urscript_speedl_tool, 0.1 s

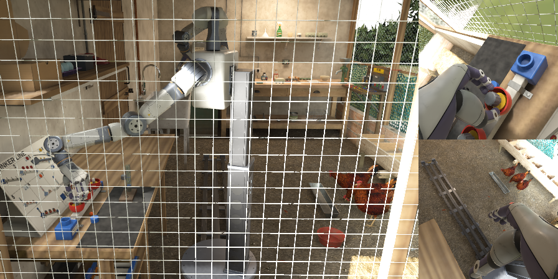R -141 221 2011, -34 92 19, 82 18 55, 96, tips 15 -12 123, 21 106 124, 4 106 125, -13 107 122, -28 104 102. L -521 622 1173, 0 100 1, -89 0 46, 35, tips 15 -22 124, 24 -72 125, 7 -72 125, -10 -40 66, -21 -39 59. Base. Camera 1571, 0 31 95, 100 -1 0

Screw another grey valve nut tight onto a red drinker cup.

speedl(in_tool([0.000, 0.000, 0.000, 0.00, 0.00, 0.00]), a=5) # right
rq_move(0) # right
set_thumb([0.000, 0.000, 0.000]) # right
set_index([0.000, 0.000, 0.000]) # right
set_middle([0.000, 0.000, 0.000]) # right
set_ring([0.000, 0.000, 0.000]) # right
set_little([0.000, 0.000, 0.000]) # right
speedl(in_tool([0.006, -0.004, 0.001, 0.00, 0.00, 0.00]), a=5) # left
rq_move(162) # left
set_thumb([0.000, 0.000, 0.000]) # left
set_index([0.000, 0.000, 0.000]) # left
set_middle([0.000, 0.000, 0.000]) # left
set_ring([0.000, 0.000, 0.000]) # left
set_little([0.000, 0.000, 0.000]) # left
set_base([0.000, 0.000, 0.00])
